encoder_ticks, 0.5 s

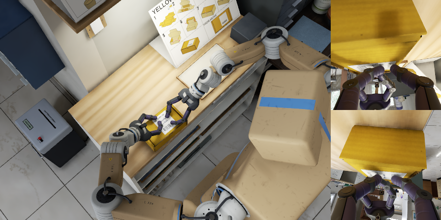R joints 71 18 -89 88 -33 -5 -30, 427 68 72, 15 76 -63, -99 11 -11, 16, tips 0 -15 146, 0 17 146. L joints 85 40 -111 86 -21 26 -38, 456 116 72, 8 -77 -63, 99 0 12, 9, tips 0 16 146, 0 -10 145. Torso joints 482. Base. Camera 0 394 1347, 33 -24 -91, -69 -72 -6
2853,2253,1034,3048,1669,1993,1710,16,0,-15,146,0,17,146,3018,2504,783,3030,1806,2343,1621,9,0,16,146,0,-10,145,482,0,0,2048

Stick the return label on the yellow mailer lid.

2888,2249,1047,3008,1640,2031,1712,13,0,-15,146,0,14,148,3063,2560,754,3139,1813,2305,1647,19,0,16,146,0,-21,148,481,0,0,2048
